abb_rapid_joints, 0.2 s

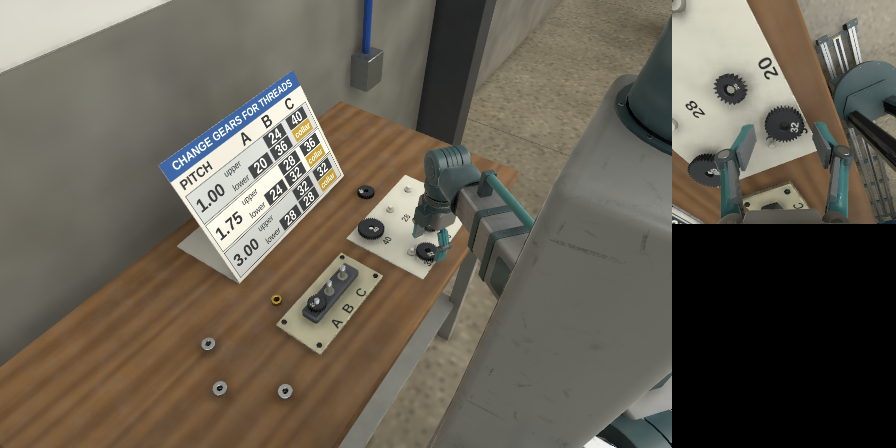R joints -50 85 36 51 0 -85 75, 397 421 36, 0 0 -100, -42 -91 0, 68. Torso joints 680. Camera -281 200 833, 56 39 -73, 58 -82 1
MoveAbsJ [-50.5,85.2,36.5,51.5,0.1,-85.2,75.4], vmax, fine, tool0;
g_MoveTo 67.9;
Set_torso [680.0];

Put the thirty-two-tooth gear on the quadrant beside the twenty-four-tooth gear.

MoveAbsJ [-50.5,83.6,37.1,52.1,0.1,-83.6,75.4], vmax, fine, tool0;
